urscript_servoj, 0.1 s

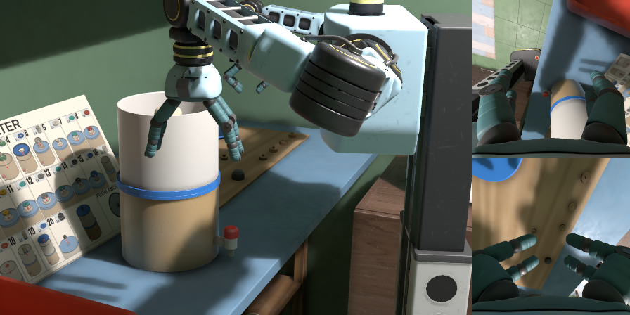R joints 116 112 -107 100 -97 99 -11, 296 -583 179, 0 2 -100, -100 -1 0, 36, tips 19 -26 111, 19 26 111, -19 26 111, -19 -26 111. L joints 137 80 -113 132 -69 102 49, 329 283 297, 0 0 -100, 100 -5 0, 112, tips 18 66 131, 19 -66 131, -19 -66 131, -19 66 131. Torso joints 771. Base. Camera 182 1366 640, 7 -95 -31, -100 -8 1
servoj([2.0225, 1.9491, -1.8681, 1.7400, -1.6950, 1.7273, -0.2007]) # right
rq_move(172) # right
set_thumb([0.019, -0.026, 0.111]) # right
set_index([0.019, 0.026, 0.111]) # right
set_middle([-0.019, 0.026, 0.111]) # right
set_ring([-0.019, -0.026, 0.111]) # right
servoj([2.3906, 1.4042, -1.9786, 2.3038, -1.1987, 1.7793, 0.8590]) # left
rq_move(0) # left
set_thumb([0.018, 0.066, 0.131]) # left
set_index([0.019, -0.066, 0.131]) # left
set_middle([-0.019, -0.066, 0.131]) # left
set_ring([-0.019, 0.066, 0.131]) # left
set_torso([0.771])
set_base([0.000, 0.000, 0.0000])

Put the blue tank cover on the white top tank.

servoj([2.0362, 1.9097, -1.9298, 1.4644, -1.7291, 1.6373, -0.5794]) # right
rq_move(171) # right
set_thumb([0.019, -0.027, 0.111]) # right
set_index([0.019, 0.027, 0.111]) # right
set_middle([-0.019, 0.027, 0.111]) # right
set_ring([-0.019, -0.027, 0.111]) # right
servoj([2.3898, 1.4029, -1.9792, 2.3035, -1.1995, 1.7790, 0.8593]) # left
set_index([0.019, -0.067, 0.131]) # left
set_ring([-0.019, 0.066, 0.132]) # left
set_base([0.000, 0.000, 0.0001])
